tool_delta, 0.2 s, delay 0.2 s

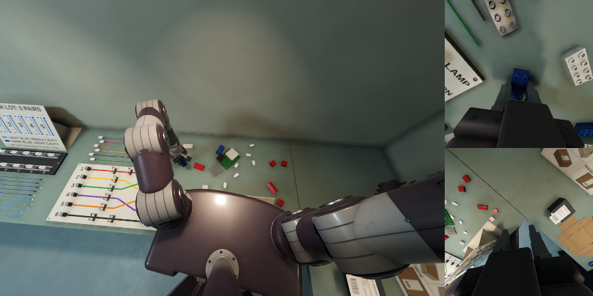R 468 522 90, 1 100 0, 75 -1 -66, 42. L -254 905 426, 0 100 0, 69 0 72, 31. Base. Head 12 60. Camera 926, 0 87 50, 100 0 0

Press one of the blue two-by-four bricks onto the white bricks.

R500500500 L499503491500500500489 B500500500
